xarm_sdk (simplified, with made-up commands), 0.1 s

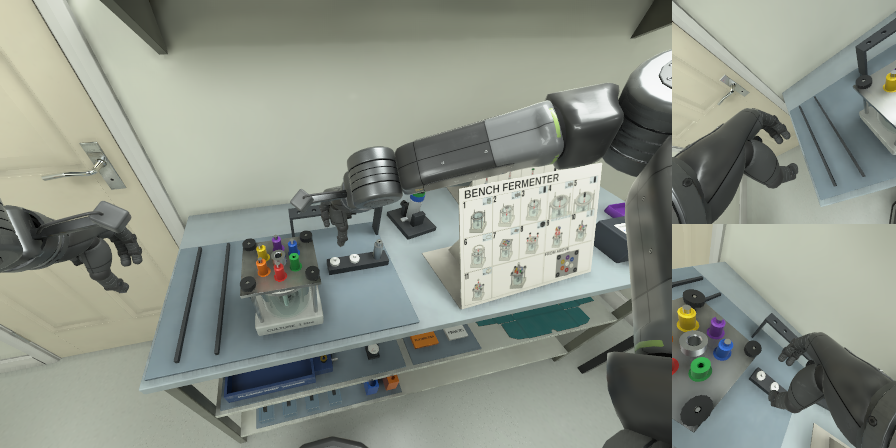R 486 -107 1006, 2 1 -100, 99 14 2, 48, tips 15 15 124, 23 77 126, 6 79 125, -10 40 66, -21 39 59. L 415 254 1056, 0 0 -100, -100 -8 -1, 40, tips 15 -19 124, 24 -74 126, 6 -74 125, -10 -40 66, -21 -39 59. Base. Head -13 41. Camera 88 -17 1405, 71 -16 -68, -22 -98 1
right.set_servo_cartesian([486.0, -107.3, 1005.8, 179.1, -0.2, 98.3])
right.set_gripper_position(425)
right.move_thumb(14.9, 15.1, 124.3)
right.move_index(23.4, 77.4, 125.5)
right.move_middle(6.0, 78.8, 125.2)
right.move_ring(-9.8, 40.4, 65.8)
right.move_little(-21.1, 39.0, 59.3)
left.set_servo_cartesian([415.2, 253.5, 1055.6, -179.7, 0.2, -85.3])
left.set_gripper_position(352)
left.move_thumb(14.6, -19.4, 124.0)
left.move_index(23.5, -74.1, 125.6)
left.move_middle(6.3, -74.3, 125.4)
left.move_ring(-10.2, -40.0, 65.9)
left.move_little(-21.0, -39.3, 59.3)
base.move(0.0, 0.0, 0.0)
head.move(-12.6, 41.3)

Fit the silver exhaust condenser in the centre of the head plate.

right.set_servo_cartesian([503.4, -155.7, 981.8, 179.6, -0.4, 89.2])
right.set_gripper_position(383)
right.move_thumb(14.9, 17.5, 124.3)
right.move_index(23.4, 76.2, 125.6)
right.move_middle(6.0, 76.0, 125.2)
right.move_ring(-9.8, 40.4, 65.3)
right.move_little(-20.9, 39.1, 59.3)
left.set_servo_cartesian([415.3, 253.1, 1055.7, -179.7, 0.2, -85.3])
left.set_gripper_position(351)
left.move_thumb(14.7, -19.1, 124.0)
left.move_middle(6.3, -74.3, 125.3)
left.move_ring(-10.3, -40.4, 65.5)
left.move_little(-20.7, -39.4, 59.2)
base.move(0.0, -0.1, 0.0)
head.move(-12.5, 41.3)
